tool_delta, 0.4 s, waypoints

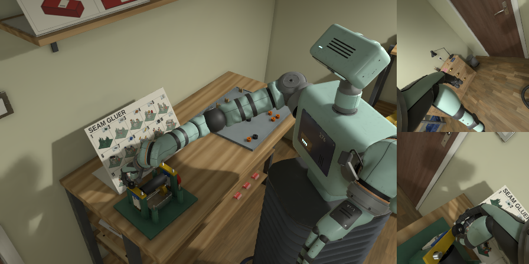R -237 835 783, 0 100 -1, -86 0 50, 15, tips 7 28 103, 23 54 105, 5 57 105. L 221 517 326, 0 100 0, 84 0 55, 81, tips 13 10 103, 18 -89 104, 3 -90 105. Base. Camera 992, 0 61 79, 100 0 0

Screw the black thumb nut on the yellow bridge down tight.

R498501499500500501486t516528486i494483493m500484493 L500501500500500500500 B500500500
